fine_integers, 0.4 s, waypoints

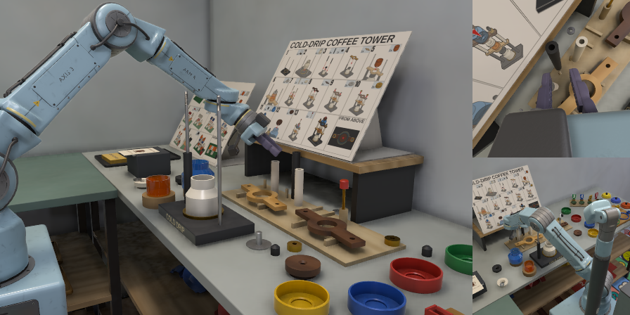R 729 43 935, 55 -54 -64, -70 -71 0, 26. Camera 115 -840 1146, 48 85 -21, 87 -49 0
72941,4334,93512,23920,-9843,11212,2641

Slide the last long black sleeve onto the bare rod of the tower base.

76394,1185,90067,24040,-9660,11310,2641
